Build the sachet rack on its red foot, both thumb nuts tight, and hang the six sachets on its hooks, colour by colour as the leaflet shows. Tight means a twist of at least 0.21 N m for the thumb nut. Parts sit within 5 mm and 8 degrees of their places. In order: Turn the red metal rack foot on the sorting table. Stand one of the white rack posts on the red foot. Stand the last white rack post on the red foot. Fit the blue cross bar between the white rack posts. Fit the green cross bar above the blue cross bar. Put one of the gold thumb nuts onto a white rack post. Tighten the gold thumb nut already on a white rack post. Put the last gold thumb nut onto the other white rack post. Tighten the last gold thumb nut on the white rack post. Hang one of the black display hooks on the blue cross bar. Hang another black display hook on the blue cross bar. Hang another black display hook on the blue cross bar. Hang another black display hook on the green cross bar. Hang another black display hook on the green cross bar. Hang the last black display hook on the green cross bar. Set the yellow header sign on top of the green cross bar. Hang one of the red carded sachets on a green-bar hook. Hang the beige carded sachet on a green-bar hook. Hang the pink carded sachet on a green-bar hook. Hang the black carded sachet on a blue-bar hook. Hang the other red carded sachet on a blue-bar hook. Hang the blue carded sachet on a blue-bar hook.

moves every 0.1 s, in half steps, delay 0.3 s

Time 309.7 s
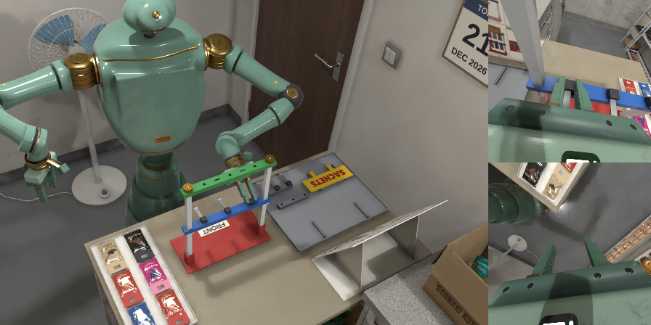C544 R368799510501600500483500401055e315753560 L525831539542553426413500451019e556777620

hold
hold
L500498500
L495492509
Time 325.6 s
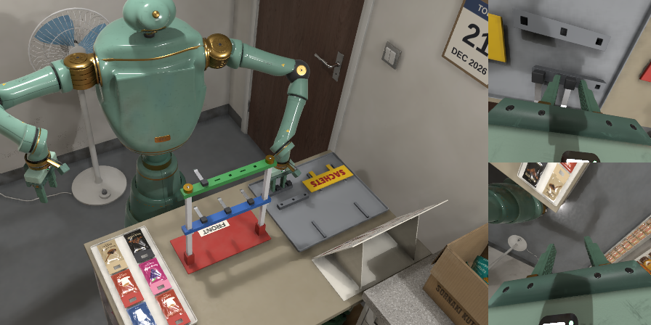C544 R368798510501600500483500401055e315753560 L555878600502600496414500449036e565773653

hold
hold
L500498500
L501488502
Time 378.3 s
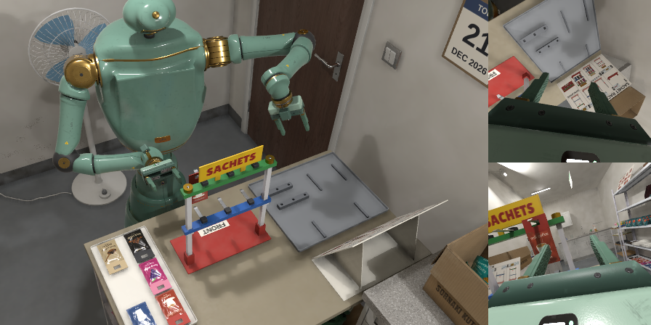C544 R453809531538470413410508458075e359822572 L561791587541591494590458485077e566744657

R387570478551512513500
R385570479551510513500
R386570480551510513500
R385570483552510515500
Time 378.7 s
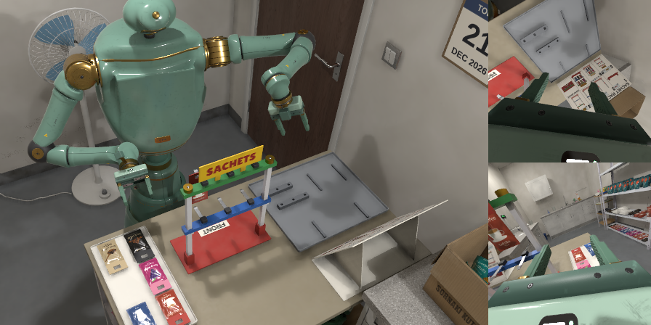C544 R429824526533508406406512468075e337815577 L561791587541591494590458485077e566744657

R386570485552510515500
R386568485552510515500
R386568485552512515500
R384566486552512515500
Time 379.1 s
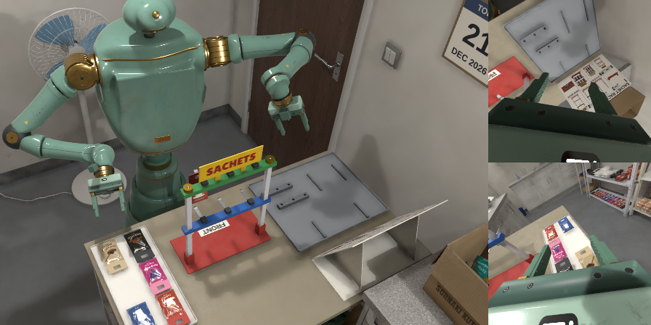C544 R404839521524544414403512479075e320800577 L561791587541591494590458485077e566744657

R384566490552510515500
R391560491549508514500
R404552491544508512500
R423540493536508509500
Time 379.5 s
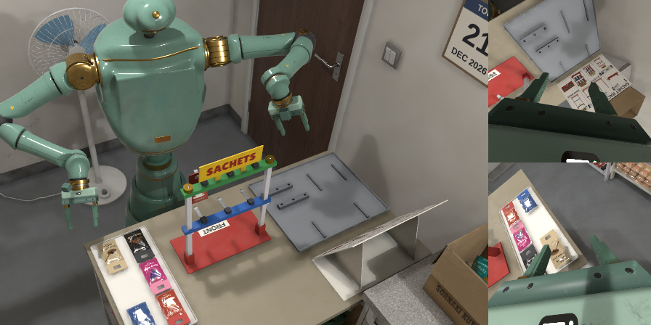C544 R380853518512574434401508491075e310782575 L561791587541591494590458485077e566744657

R445528496523506506500
R469514500513502505500
R487506500
hold
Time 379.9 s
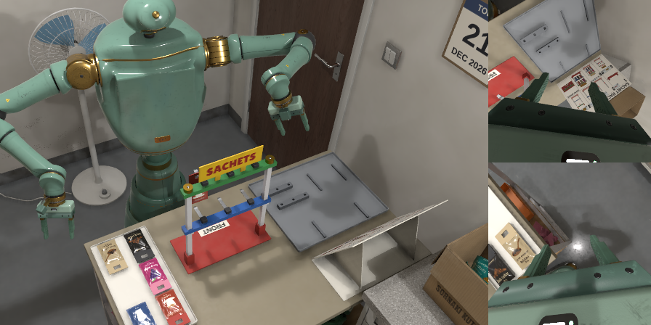C544 R360864516502592460400502498075e309774574 L561791587541591494590458485077e566744657

R501500502
hold
B499500503
B496498514
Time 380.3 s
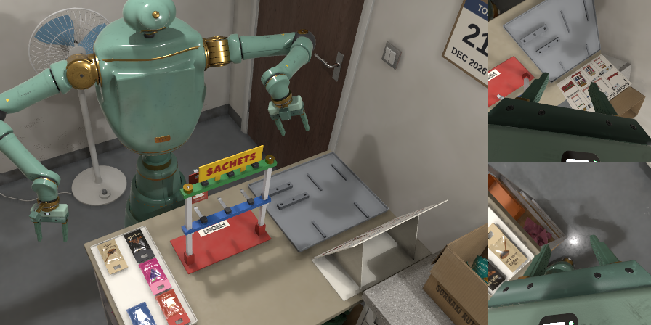C544 R356866515500594465400500499075e309774574 L561791587541591494590458485077e566744657

B491496529
B487494543
B483492555
B480491565
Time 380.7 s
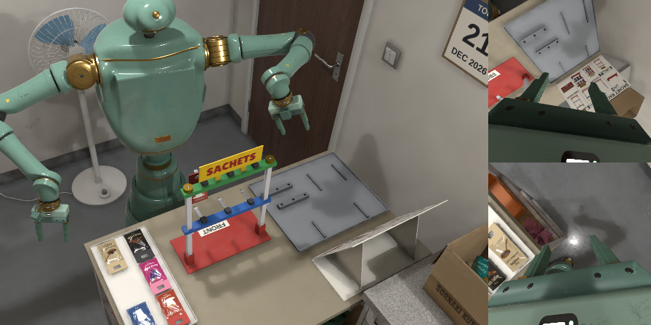C544 R357866515501594465400500498075e309774572 L561791590541591494590458487077e565744659

B478490572
B478489575
B478489574
B479489571
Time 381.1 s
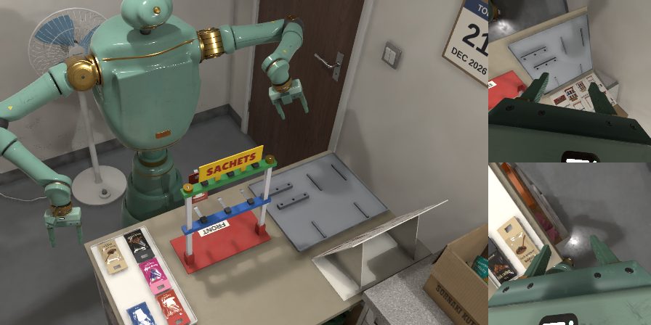C544 R372866511506594466402500482075e315774560 L562791615542591501591458500077e555744685

B481490563
B483492553
B488495540
B492497526
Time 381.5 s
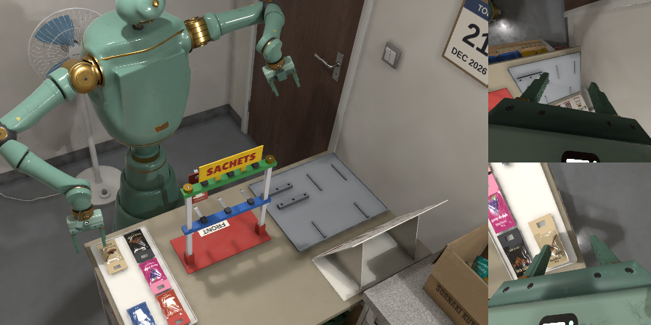C544 R393866508513594468407500462075e327774544 L556791651541591509589458520077e535744717

hold
hold
hold
hold
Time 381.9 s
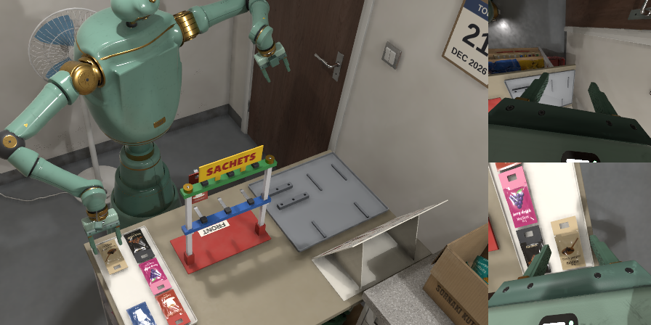C544 R405866509517594470413500451075e335774537 L549791671539591514586458531077e520744734

hold
R505506497
R513516496500498500500
R521526492
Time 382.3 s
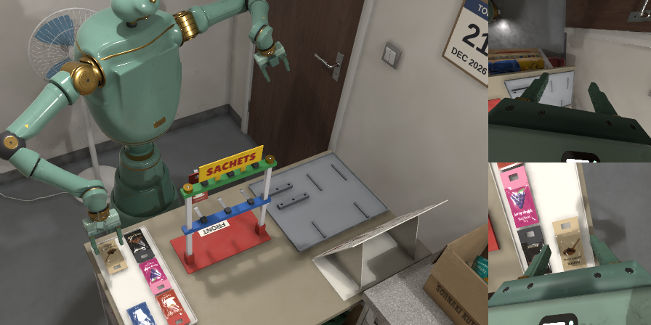C544 R405866509517594470413500451075e336774537 L549791671539591515585458531077e520744734

R522532491500496500500
R515530495
R505524497
R500514500
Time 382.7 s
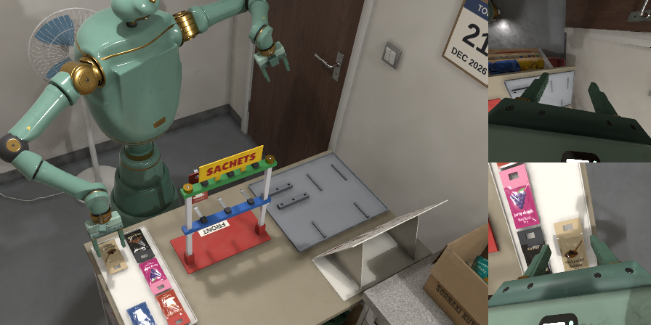C544 R407869508517594470413500450075e338778537 L549791671539591515585458531077e520744734

hold
hold
R500498500
hold
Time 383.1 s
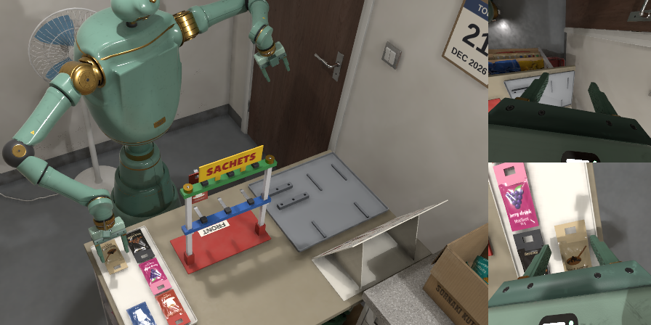C544 R409875507517594470414500449075e340783537 L549791671539591515585458531077e520744734

hold
hold
R501498497
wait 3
R495506503500502500500
R491514504500504500500
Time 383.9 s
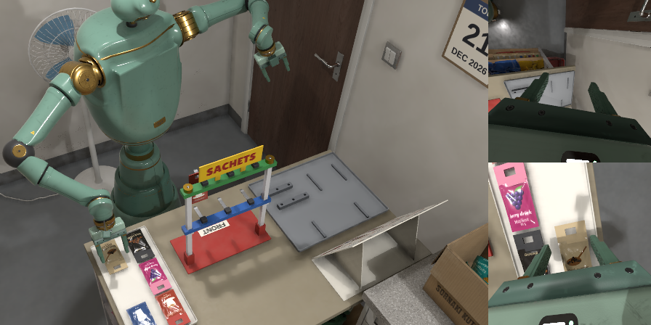C544 R410875507517594470414500449075e340783537 L549791671539591515585458531077e520744734

R490518503
R494518501
R499520498
R502520499
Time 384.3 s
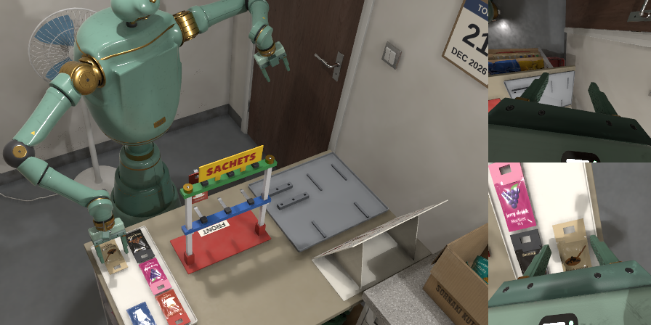C544 R408877507517594470413500450075e340783537 L549791671539591515585458531077e520744734

R501516497
R501512497
R502508499
R500502500
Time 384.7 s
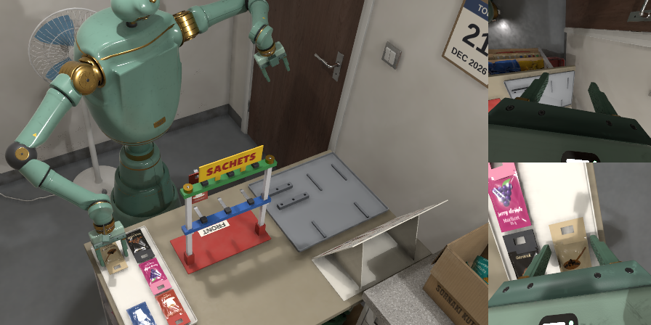C544 R408881507517594470413500450075e341786538 L549791671539591515585458531077e520744734

hold
R498498501499502498497
hold
R500500500500500500497
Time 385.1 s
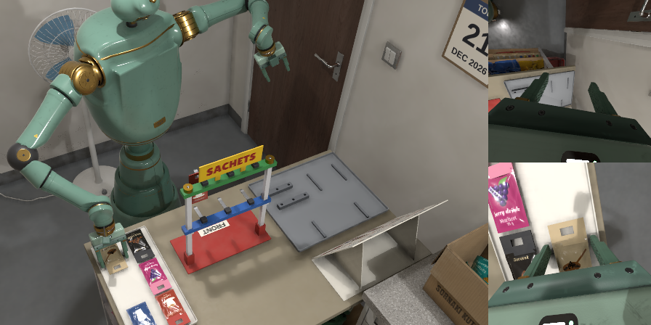C544 R408882507517594470413500450075e342787538 L549791671539591515585458531077e520744734

R500500500500500500497
R500500500500500500497
R500500500500500500497
R500500500500500500497
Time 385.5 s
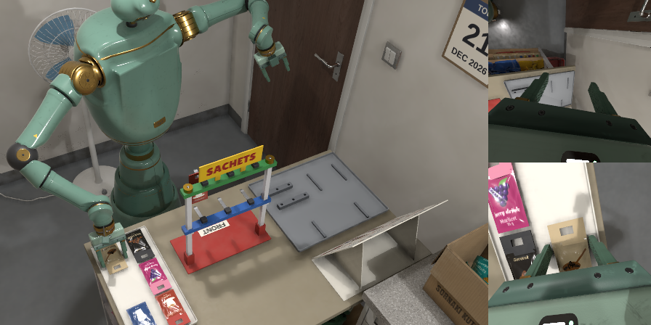C544 R408882507517594470413500451069e342787538 L549791671539591515585458531077e520744734

R500498500500500500497
hold
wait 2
R498488501
R498474501
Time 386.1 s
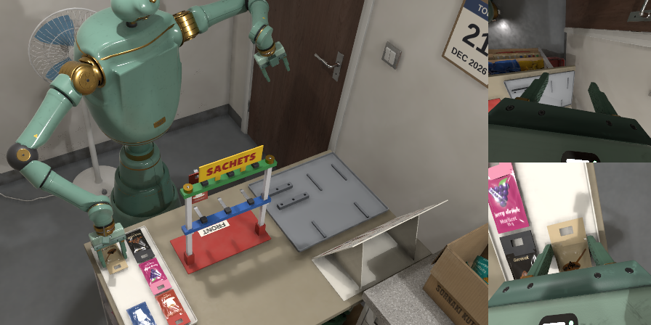C544 R408882507517594470413500451066e342787538 L549791671539591515585458531077e520744734

R500460500
R501454502
R501456502
R500462500
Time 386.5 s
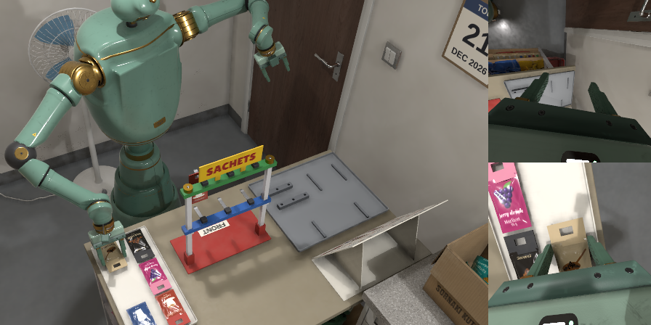C544 R408879507517594470413500451066e341785538 L549791671539591515585458531077e520744734

R500476500
R500490500
hold
hold
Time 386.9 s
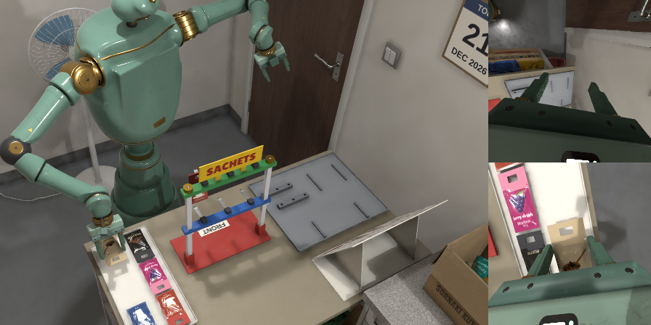C544 R408870507517594469413500451066e339780537 L549791671539591515585458531077e520744734

R510492506496500497500
R522482514490500494500
R538470524482500491500
R555460531475500486500
R571448541468500480500
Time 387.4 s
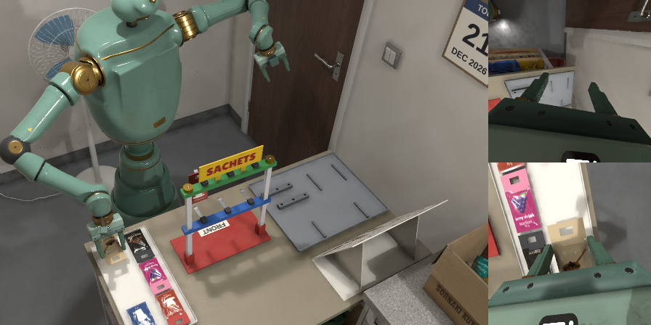C544 R409869507518593469413500451066e338779537 L549791671539591515585458531077e520744734

R583436546462500476500
R587430551459500476500
R587430551459500476500
R589428550457502476500
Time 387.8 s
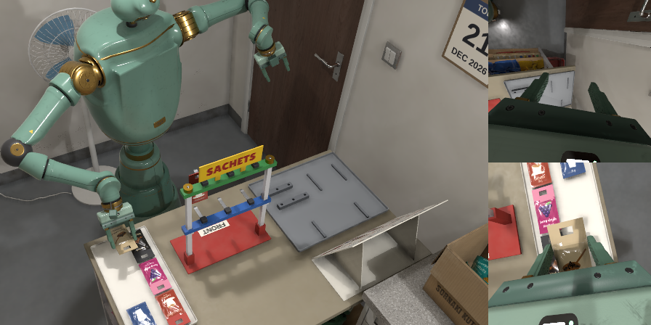C544 R420861513527585454413500451066e339783538 L549791671539591515585458531077e520744734

R588428553457502476500
R586428553457500476500
R585428554459500476500
R585430554459500476500
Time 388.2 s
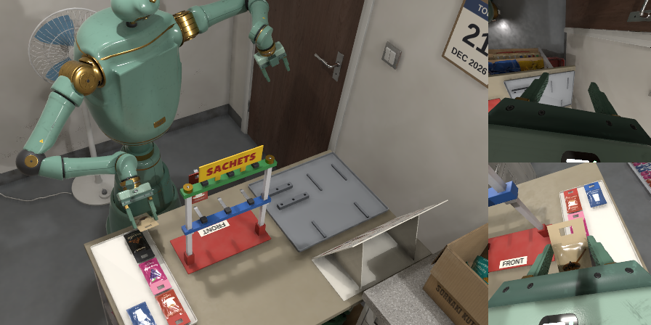C544 R438847524539562432413501450066e348798542 L549791671539591515585458531077e520744734

R585430556457500476500
R586428558457500476500
R586426558457500476500
R585428559457500476500e602512526
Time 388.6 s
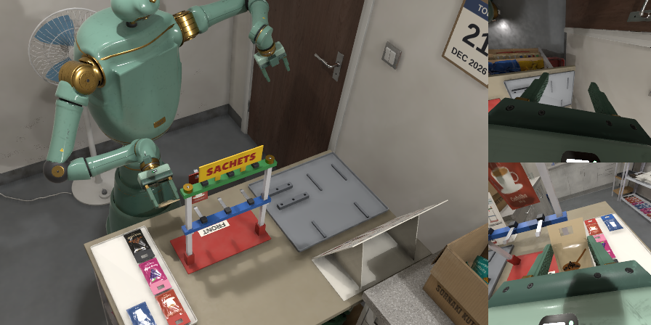C544 R456831535547532418413501450066e363814551 L549791671539591515585458531077e520744734

R582430558460500477500
R577434553463498478500
R569444542466498481500
R558460514476498487500
